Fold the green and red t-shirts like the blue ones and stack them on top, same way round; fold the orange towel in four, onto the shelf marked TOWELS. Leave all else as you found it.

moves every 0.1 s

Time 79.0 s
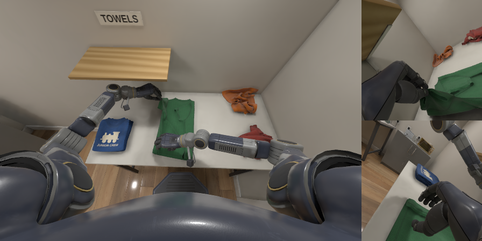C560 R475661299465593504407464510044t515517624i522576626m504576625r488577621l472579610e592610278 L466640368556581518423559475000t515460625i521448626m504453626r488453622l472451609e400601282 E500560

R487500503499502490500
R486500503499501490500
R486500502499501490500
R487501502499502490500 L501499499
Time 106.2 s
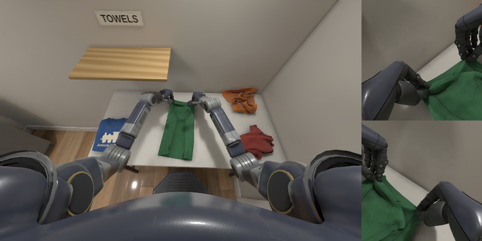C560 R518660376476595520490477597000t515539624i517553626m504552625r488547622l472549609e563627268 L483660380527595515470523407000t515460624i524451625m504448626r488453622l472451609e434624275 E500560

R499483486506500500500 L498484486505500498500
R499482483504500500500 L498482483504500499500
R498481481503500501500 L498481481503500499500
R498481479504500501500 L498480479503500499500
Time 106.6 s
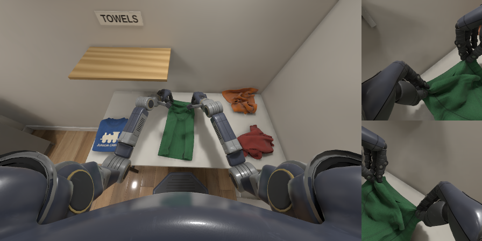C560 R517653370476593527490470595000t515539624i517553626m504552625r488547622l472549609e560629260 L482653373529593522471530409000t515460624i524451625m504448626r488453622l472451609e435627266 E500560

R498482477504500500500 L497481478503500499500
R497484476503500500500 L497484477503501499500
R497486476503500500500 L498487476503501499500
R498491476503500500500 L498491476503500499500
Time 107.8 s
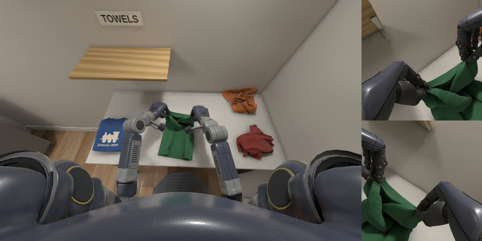C560 R515644341476591535491462592000t515539624i517553626m504552625r488547622l472549609e546628224 L479644344531591529471538412000t515460624i524451625m504448626r488453622l472451609e451630232 E500560

R497500474 L497500474e521492474
R497501474 L497500475
R497502475 L498501476
R497505476 L498505476
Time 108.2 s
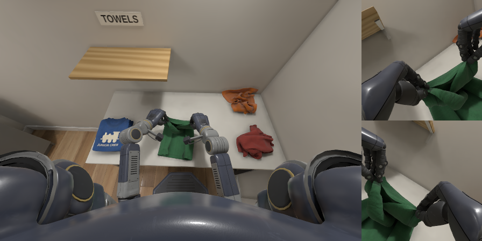C560 R513645328476591535491462592000t515539624i517553626m504552625r488547622l472549609e541622211 L478645332531591529471538412000t515460624i524451625m504448626r488453622l472451609e459626221 E500560

R498508476 L498508476
R497511476 L498511477
R497513477 L498514477
R497515478 L497515478e500488477
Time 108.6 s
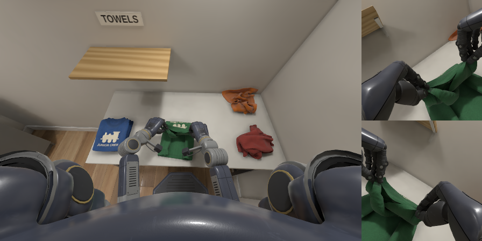C560 R512649318476591535491462592000t515539624i517553626m504552625r488547622l472549609e540615200 L477649322531591529471538412000t515460624i524451625m504448626r488453622l472451609e465620211 E500560

R497515479 L497515480e496489479
R498516480 L498516481
R498517482 L498517483
R498517485 L498517485
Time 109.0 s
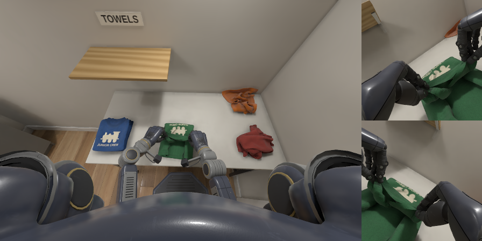C560 R511656310476591535491462592000t515539624i517553626m504552625r488547622l472549609e542609193 L476656314531591529471538412000t515460624i524451625m504448626r488453622l472451609e464616203 E500560

R498515488 L499515488
R499511492 L499511492
R500507495 L499507495
L500503498
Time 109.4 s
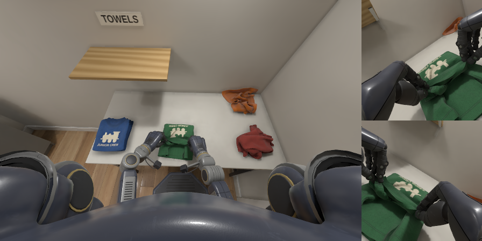C560 R511661306476591535491462592000t515539624i517553626m504552625r488547622l472549609e544607191 L476661310531591529471538412000t515460624i524451625m504448626r488453622l472451609e464614200 E500560

hold
hold
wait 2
R500500500 L500500501
hold
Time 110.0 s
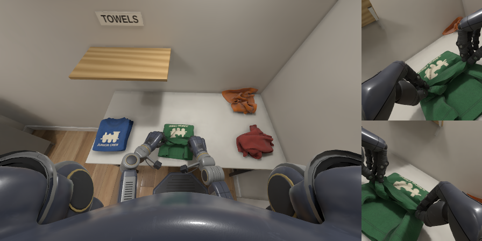C560 R511662306476591535491462592000t515539624i517553626m504552625r488547622l472549609e544607191 L476662311531591528471538412000t515460624i524451625m504448626r488453622l472451609e464614200 E500560

hold
hold
R500500500
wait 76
R500501498 L500501498
R500502496 L500501496
R500502494 L499502494
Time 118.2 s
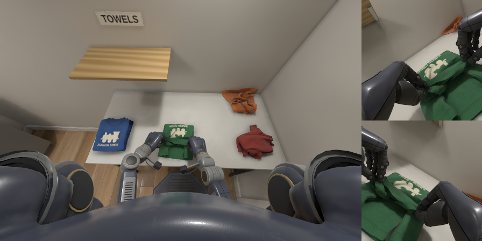C560 R510662305476591534491462592000t515539624i517553626m504552625r488547622l472549609e544607191 L476662310531591528471537412000t515460624i524451625m504448626r488453622l472451609e464613199 E500560

R500502493 L499502492
R499503492 L499503491
R499503491 L499503491
R500502493 L499503493
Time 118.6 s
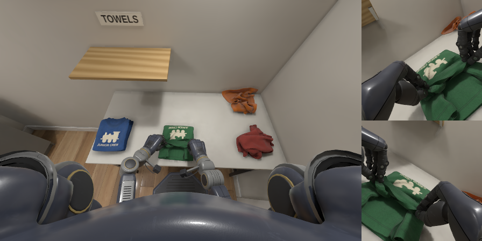C560 R510663302476591535491462592000t515539624i517553626m504552625r488547622l472549609e544605189 L475663306531591529471538412000t515460624i524451625m504448626r488453622l472451609e463611197 E500560

R500502495 L500502495
hold
hold
hold
R500500500499500500500t503526489m501493497 Li496514494
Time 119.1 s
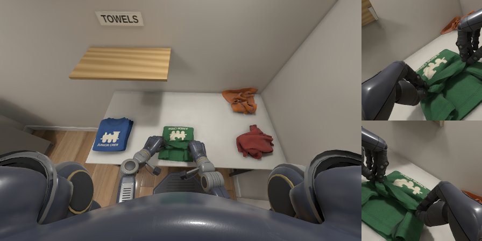C560 R510664301476591535491462592000t515539624i517553626m504552625r488547622l472549609e545604188 L475664305531591528471538412000t515460624i524451625m504448626r488453622l472451609e463610196 E500560

Rt502515493i503490496m500500498r499506501l499506501 L500500500499500500500t502486494i497506497m500501498r499494500l499494501
R500499500498500500500t501497498i504506499m500510500r499514501l498513501 L499500500498500501500t502504499i499491501m500490499r499482502l498485501
R500499500497500500500t500486500i503515500m500513499r500516500l500519500 L499499500497500501500t503515501i502483501m500484500r499482500l499478501
R500498500497500500500t499483501i502516500m500516501r500517499 L500499499497500501500t503516501i500479500m501485500r501487499l501484500
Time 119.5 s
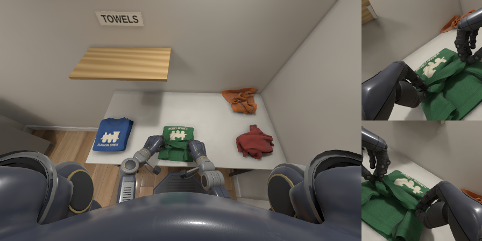C560 R510664301476592532490465593006t516537623i520558625m504560625r487559623l471561610e544604189 L475664305530592526471535411007t514464624i521445627m504439625r487439623l471438610e464610196 E500560

R500498499496500500500i501513500m500510501r501511499l501508499 L500499499496500501500t501514501i500483498r501492498l502492499e499501501
R500499499495500500500t500495501i501505500l501505499 L500498499495500501500t500506500i500492499r501495499l501497499e496503501
R500499499494500499500t500499500 L500498499495500502500t500501500i500499500
R499498499494500499500 L500498498494500502500
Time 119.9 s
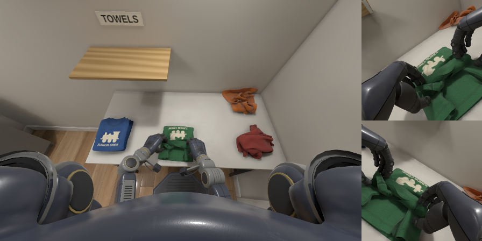C560 R510663300476594525490472596030t515524625i521570626m504569625r488570622l472571609e541604189 L475663304528594520470528409032t515476625i521430626m504430625r488431621l472429610e464611197 E500560

R499498498494500500500 L500498499494500502500
R499499498494500500500 L500499498495501502500
R500499497495499499500 L500499497495501502500
R499500496496498499500 L499499496495501502500
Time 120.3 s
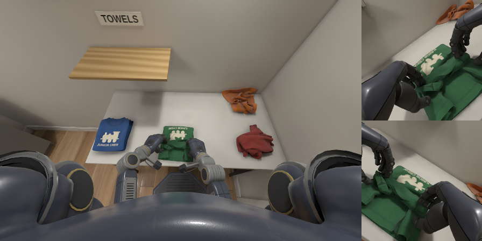C560 R510663299477596517490480598030t515524624i521570626m504569626r488570622l472572609e537604190 L475662303526596512469520407031t515476625i521431626m505430625r488430621l472428610e465612199 E500560

R499500495496498499500 L499500495496502501500
R500500494496498499500 L499500494496502501500
R499500493496498500500 L499500493496502502500
R499500493495498500500 L500500493496502502500
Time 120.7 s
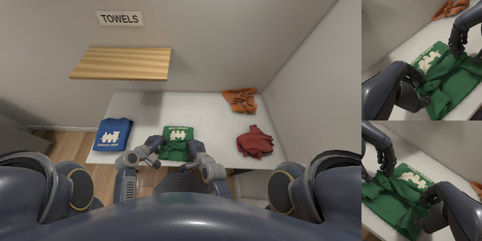C560 R509663296478597510486486598030t515524624i521570626m504569626r488570622l472572609e537604190 L474663300524597505466513407031t515476625i521431626m505430625r488430621l472428610e465613199 E500560

R499500492495498499500 L500500492496502501500
R499500492496498499500 L499500491496502501500
R499500490496498500500 L498501490496502502500
R499500489496498500500 L499501490496503502500
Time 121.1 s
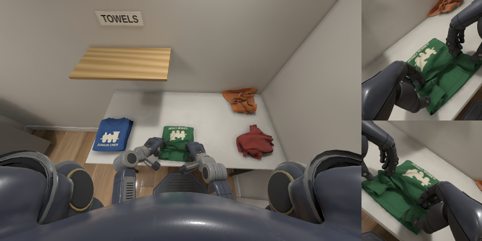C560 R509663292478598503483493598030t515524624i521570626m504569626r488570622l472572609e537604189 L474663296522598499463507407031t515476625i521431626m505430625r488430621l472428610e465613199 E500560

R499500489496498499500 L499500489496503501500
R499500490496498499500 L499500490497502501500
R499501491497498500500 L499501491497501501500
R499501493498498500500 L499501493498501501500
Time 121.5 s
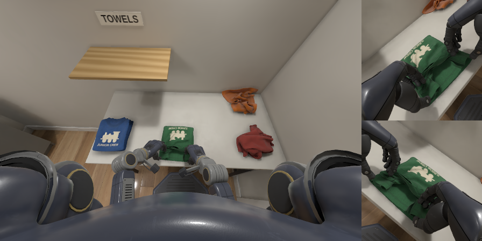C560 R509663288479598497480499598030t515524624i521570626m504569626r488570622l472572609e538602188 L473663292520598493460501408031t515476625i521431626m505430625r488430621l472428610e465612198 E500560

R500501496 L500500496
R500500498499500500500e496498500 L500500498
hold
hold
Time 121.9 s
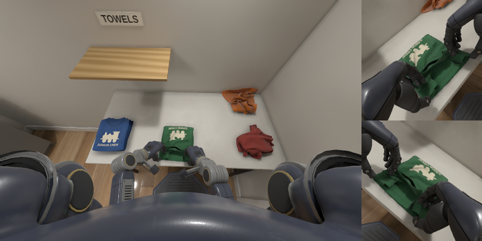C560 R508663286479598496480500598030t515524624i521570626m504569626r488570622l472572609e537601188 L473663291519598492459501409031t515476625i521431626m505430625r488430621l472428610e465611197 E500560

hold
hold
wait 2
R500498501 L500498500499500501500
R499495502498500499500 L501495501498500501500
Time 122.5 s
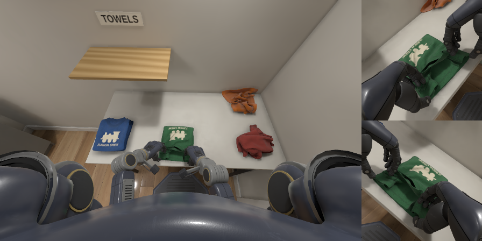C560 R508663287479598495480500598030t515524624i521570626m504569626r488570622l472572609e537601188 L473663291519598491459499409031t515476625i521431626m505430625r488430621l472428610e465611197 E500560

R498491503496500499500e498508507 L501491503497500501500
R497488505495500499500e503514511 L502488504496500502500
R496488507494500499500e501517515 L503487506494500502500
R497489509494500499500e501521520 L502489507493500503500
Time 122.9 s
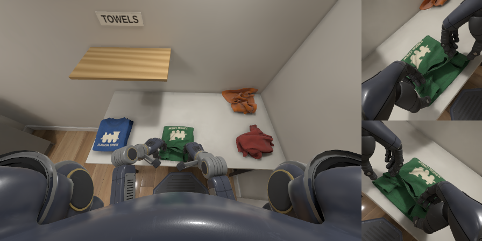C560 R507659288481598489480507598030t515524624i521570626m504569626r488570622l472572609e537607193 L474658292517598485460493409031t515476625i521431626m505430625r488430621l472428610e463615202 E500560

R497493510494500499500e504523523 L502493508495500503500
R498496511495500499500e505522523 L502496510496500502500
R499499513e504519522 L502499512
R499501515e502516520 L502501514
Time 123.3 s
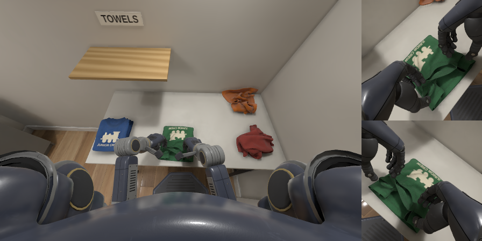C560 R506656294482597482480514597030t515524624i521570626m504569626r488570622l472572609e538616202 L474656297513597479460486410031t515476625i521431626m505430625r488430621l472428610e460621210 E500560

R499503515e501512518 L502502513
R498503512e501509514 L502503510
R499504507e501504507 L501504505
R500506502e500500501 L501505501
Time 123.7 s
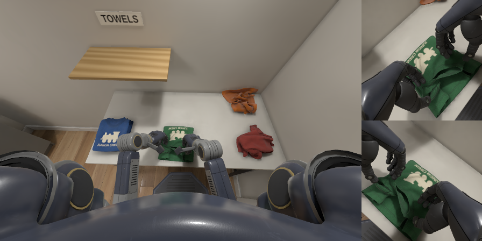C560 R506658298482597482480514597030t515524624i521570626m504569626r488570622l472572609e539620208 L475658301513597479460486410031t515476625i521431626m505430625r488430621l472428610e458624214 E500560

R500507499 L501507499
R500508498 L500509499
R499507498 L500507499
R499505498 L500505498
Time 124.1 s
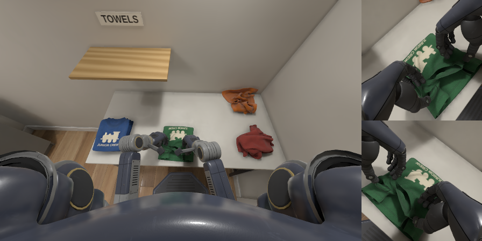C560 R505662298482597482480514597030t515524624i521570626m504569626r488570622l472572609e538619207 L475661301514597479460486409031t515476625i521431626m505430625r488430621l472428610e459623214 E500560

R500503497 L500504496
R500502495 L500502495
R499501493 L500501493
R499501491 L499501492
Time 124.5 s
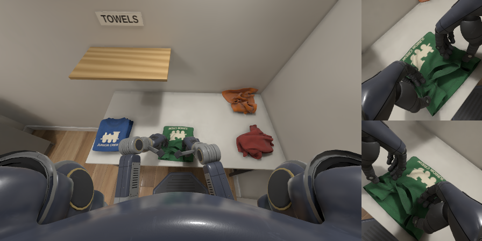C560 R505662296482597482480514597030t515524624i521570626m504569626r488570622l472572609e538618205 L475662298514597479460486410031t515476625i521431626m505430625r488430621l472428610e459622211 E500560

R500501491 L499501491
R500501491 L499501491
R499501491 L499501491
R499502492 L499501492
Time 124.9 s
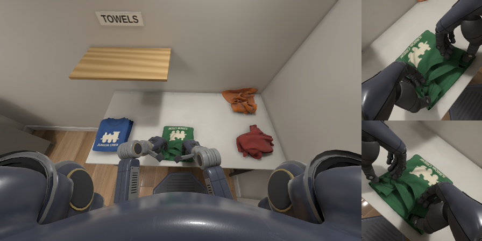C560 R505663292482597482480514597030t515524624i521570626m504569626r488570622l472572609e538615201 L474663295514597479460486409031t515476625i521431626m505430625r488430621l472428610e461620207 E500560

R500502493 L500502492
R499503492 L500503492
R499504492 L499504492
R499504492 L499504493
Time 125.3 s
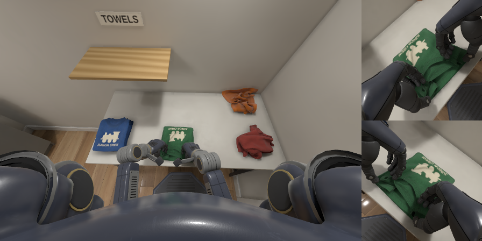C560 R505665289482597482480514597030t515524624i521570626m504569626r488570622l472572609e538612198 L474664291514597479460486409031t515476625i521431626m505430625r488430621l472428610e462617204 E500560

R500504493 L500504493
R500504493 L500504493
R499503493 L500504493
R499503494 L499503493m499501500
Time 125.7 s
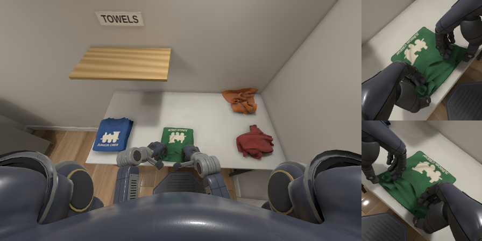C560 R504666286482597482480514597030t515524624i521570626m504569626r488570622l472572609e539610195 L474666288514597479460486409031t515476625i521431626m505430625r488430621l472428610e463615201 E500560

R499503494 L499503494
R500502494 L499503494
R500502494 L500502494
R500502495 L500502495
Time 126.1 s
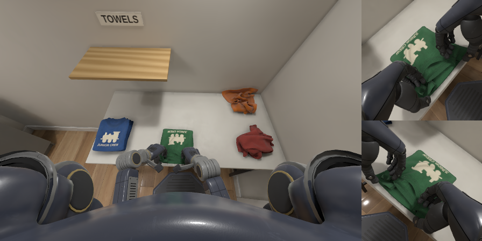C560 R504667284482597483480514597030t515524624i521570626m504569625r488570621l472572609e539608193 L474667286514597479460486409030t515476625i521431626m504431625r488430621l472428610e463613198 E500560

L500502497
R500501498 L500502498i501500500
Rr499501500
L500501499
hold
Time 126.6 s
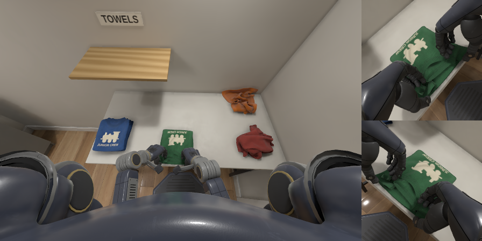C560 R504667283482597483480514597030t515524624i521570626m504569625r487570621l472572609e539607192 L474667286514597480460487409030t515476625i522431626m504431625r488430621l472428610e464612198 E500560

Rm500500499 Lm501499501
hold
R500500500r500500501 L500500499
R500498500 L500498499i499499500m500499501
R500495500m500500501 L500494500500501500500
R500493500501500500500 L500491500500502500500
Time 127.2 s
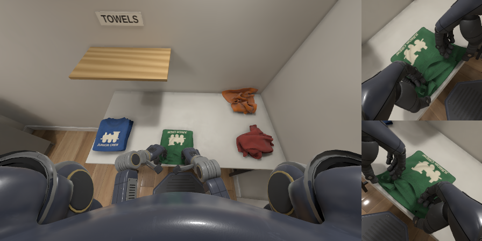C560 R504666283482597483480514597030t515524624i521570626m504569625r487570622l472572609e539607192 L474665285513597480459487410031t515476625i521430626m504430626r488430621l472428610e463612197 E500560

R501490500 L500489501501502499500
R501488501 L499488501501502499500i500501500
R502488501501500501500r500500499 L498487501501502500500
R502489502 L499488501501502500500m500500499
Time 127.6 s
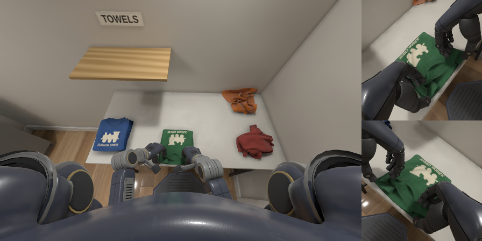C560 R505661283482597484480512597030t515524624i521570626m504569625r487570622l472572609e540606191 L473660286513597481456488411030t515476625i521431626m504430626r488430621l472428610e463612198 E500560

R502489502501500500500 L499489502501502499500e502503504
R503489502501500500500 L499490502
R503489501501499500500e497499499 L499491502501502500500
R503489502e497499499 L498492502501503500500
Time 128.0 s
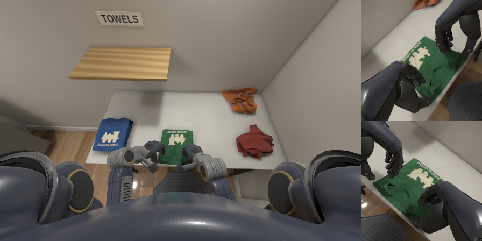C560 R506656284482597486479511597030t515524624i521570626m504569625r487570621l472572609e539606191 L473656287513597482453490412030t515476625i521431626m504430625r488430621l472428610e463614199 E500560

R505489503502500499500 L498493501501504500500
R508490503502500498500 L498493502501504500500
R511490503502499497500 L498494503501504501500
R513490504502499497500 L497494503501504501500
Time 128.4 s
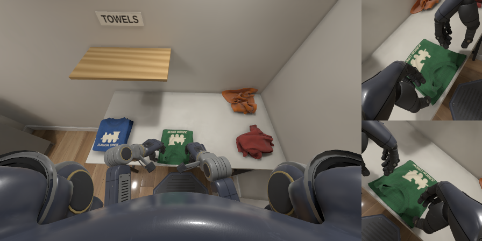C560 R510651286485598488479508597030t515524624i521570626m504569625r487570621l472572609e539606191 L472653288512598482448491415030t515476625i521431626m504430625r488430621l472428610e461616202 E500560

R516490505502499497500 L497494503500504500500
R519490506502499497500 L497494504500504500500
R522490506502499497500 L496494504501505501500
R525490506502499498500 L496495504501505501500
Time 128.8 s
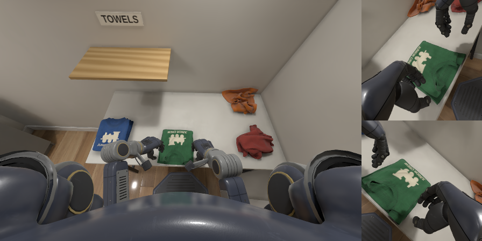C560 R519647289489599491478506597030t515524624i521570626m504569625r487570621l472572609e541608192 L470651289510598483442491419030t515476625i521431626m504430625r488430621l472428610e459619206 E500560

R528490506502499498500 L496495504501504500500
R529490507502499497500 L496495504501504500500
R531490508502499497500 L495495505501504501500
R533490508502499497500 L495496506501504501500
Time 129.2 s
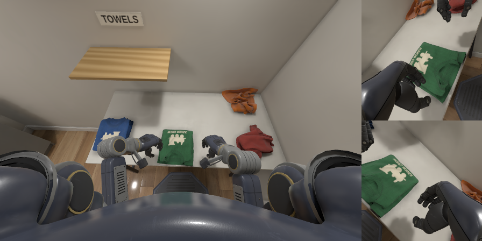C560 R532643292493600494477504597030t515524624i521570626m504569625r487570621l472572609e542611195 L468648292508598484438492422030t515476625i521431626m504430625r488430621l472428610e458622211 E500560

R536491508502499497500 L495497506501504500500
R537491509502499497500 L495497506501504500500
R539491510502499497500 L494497506501504501500
R540491510502499498500 L494498506501505501500
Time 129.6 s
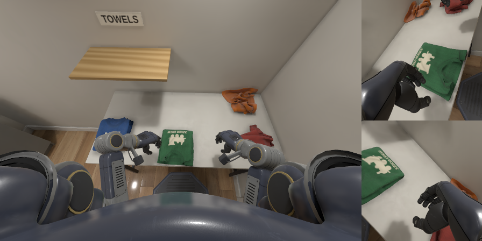C560 R549639296497600498475502597030t515524624i521570626m504569625r487570621l472572609e541618204 L465647294506599485433493426030t515476625i521431626m504430625r488430621l472428610e456625216 E500560

R537492508502499498500 L494499505501504500500
R532493507502500498500 L495499504501503500500
R523495505501500498500 L497499503
R514497503 L498500502500501501500
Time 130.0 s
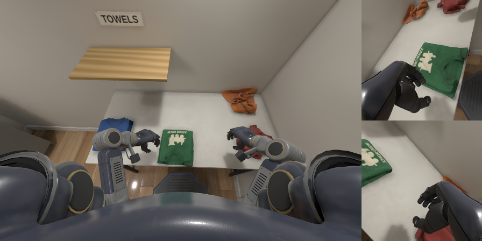C560 R561636299499600500474500597030t515524624i521570626m504569625r487570621l472572609e541625217 L463647296505599485430493429030t515476625i521431626m504430625r488430621l472428610e455626220 E500560

R507498501 L499500501500501500500
hold
hold
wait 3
L500500498
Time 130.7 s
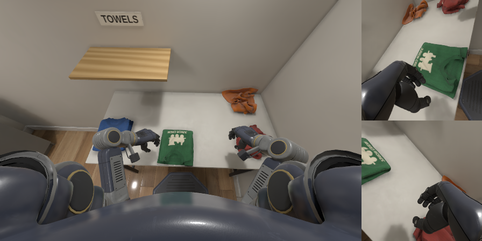C560 R562636300500600500474500597030t515524624i521570626m504569625r487570621l472572609e541626219 L463647296505599485429493429030t515476625i521431626m504430625r488430621l472428610e455627221 E500560

hold
hold
hold
L501500500500502500500t500508500i500492500m500493500r500492500l501492500
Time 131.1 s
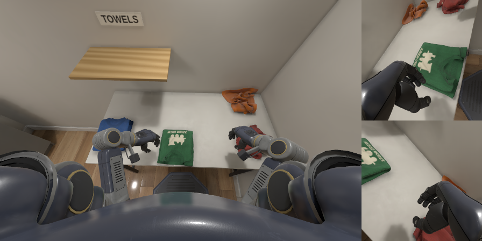C560 R562636300500600500474500597030t515524624i521570626m504569625r487570621l472572609e541626219 L463647296505599485429493430031t515476625i521431626m504430625r488430621l472428610e455627220 E500560

L503500501501505500500t500516500i500483500m500484500r500486501l501483500
L507500502502509500500t500523500i500476500m500477500r500478500l500481499
L510500502502512500500t500526499i500474499m500474500r500477501l500481495
L512500503502516500500t500523498i500479498m500478500r500476499l500487494
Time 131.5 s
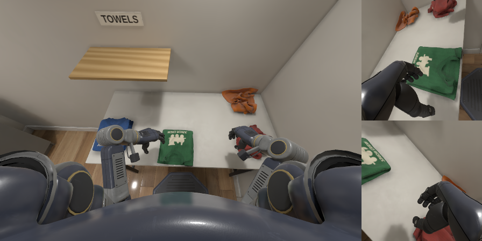C560 R562636300500600500474500597030t515524624i521570626m504569625r487570621l472572609e541626219 L467647297503599487419495441085t515502625i521403626m504403626r488405623l473406608e453628223 E500560

L514500504503518499500
L514500504503519499500r500492499l500493496
L514500504503519499500l499494497
L514501504503519499500l499494497
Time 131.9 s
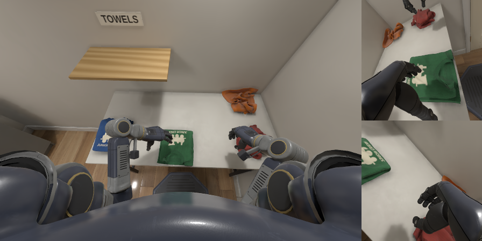C560 R562636300500600500474500597030t515524624i521570626m504569625r487570621l472572609e541626219 L473648300501600491406498466096t515513623i521395624m504394625r488393621l473400604e449630230 E500560

L513501503503518499500l499495497
L513501503503519499500
L513501503503519499500
L513502503503518500500
